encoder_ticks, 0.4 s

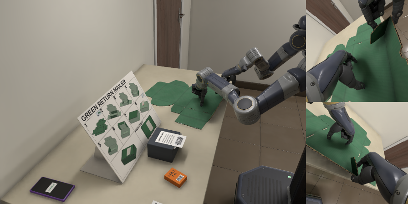R joints 29 37 -75 120 6 -108 59, 415 -76 61, -1 0 -100, 99 -12 -1, 15, tips 15 25 126, 16 67 127, 7 43 71, -10 41 63, -21 39 57. L joints 29 62 -78 75 79 -59 -32, 540 27 17, 2 -2 -100, -35 94 -2, 52, tips 11 3 124, 14 -84 126, 6 -43 73, -10 -41 64, -21 -39 59. Torso joints 568. Base. Camera 337 1264 742, 32 -79 -51, -93 -36 -2
2379,2470,1198,3408,2116,824,2725,15,15,25,126,16,67,127,7,43,71,-10,41,63,-21,39,57,2378,2756,1158,2900,2945,1375,1684,52,11,3,124,14,-84,126,6,-43,73,-10,-41,64,-21,-39,59,568,0,0,2048

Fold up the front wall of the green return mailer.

2338,2480,1200,3345,2108,856,2759,0,17,47,117,18,49,118,7,43,66,-10,41,59,-21,40,53,2369,2747,1147,2884,2939,1378,1682,53,15,-1,124,15,-93,126,6,-43,73,-10,-41,64,-21,-39,59,568,0,0,2048
